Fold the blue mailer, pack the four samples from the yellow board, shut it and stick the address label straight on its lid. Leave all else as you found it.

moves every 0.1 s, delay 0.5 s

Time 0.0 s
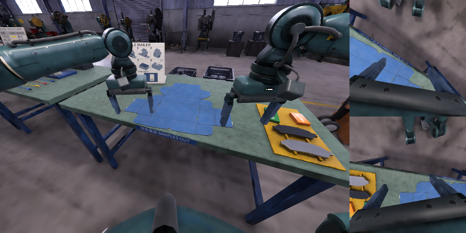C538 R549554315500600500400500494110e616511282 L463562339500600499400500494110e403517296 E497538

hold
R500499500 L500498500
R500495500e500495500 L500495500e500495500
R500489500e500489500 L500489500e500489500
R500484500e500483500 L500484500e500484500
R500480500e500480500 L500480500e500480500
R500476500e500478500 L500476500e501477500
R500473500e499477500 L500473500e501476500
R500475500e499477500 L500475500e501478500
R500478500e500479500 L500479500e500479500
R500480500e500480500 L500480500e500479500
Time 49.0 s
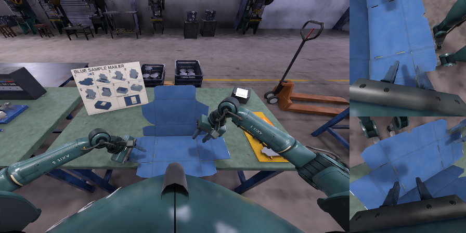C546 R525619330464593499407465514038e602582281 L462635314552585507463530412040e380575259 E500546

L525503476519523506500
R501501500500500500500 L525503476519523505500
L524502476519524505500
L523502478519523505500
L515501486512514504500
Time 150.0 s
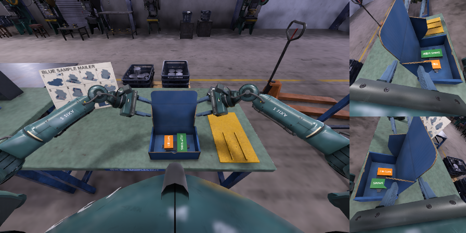C546 R525592356423559524492453588054e613567282 L472593355577559525492547412054e388570280 E500546

R501533476 L500532477
R502531481 L499530482
R503527487 L498527488
R502518494 L498517495
hold
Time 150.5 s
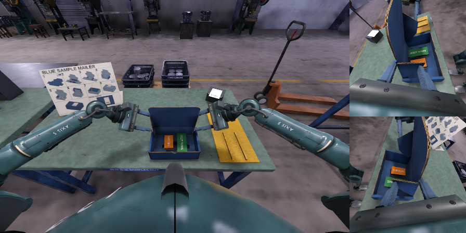C546 R523601339422559519485452587054e617569275 L474602338577560521487548413054e383571272 E500546

L500501500
hold
hold
hold
R515487497496501500500
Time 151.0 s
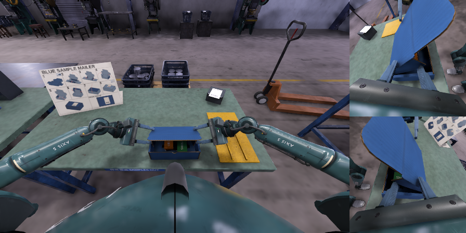C546 R524613331422559519485452587054e619572267 L473614331577560521487548413054e381574264 E500546

R528475492490503501488
R529474491480507503500
R519483491471509505500
R514488493466511506500
R511491493464511506500e501493504
R510492493464511506500
R508492493465511506500
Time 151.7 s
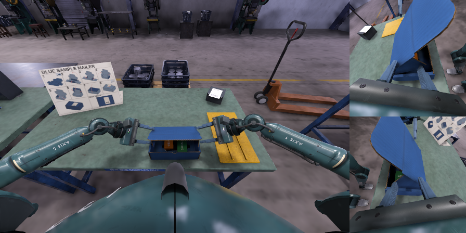C546 R530608330422560517487458590050e623568265 L473614331577560521487548413054e381574264 E500546

R508492494466511506500
R508492494465511506500
R507493494465511506500
R506493494465511506500
R505493494465511506500
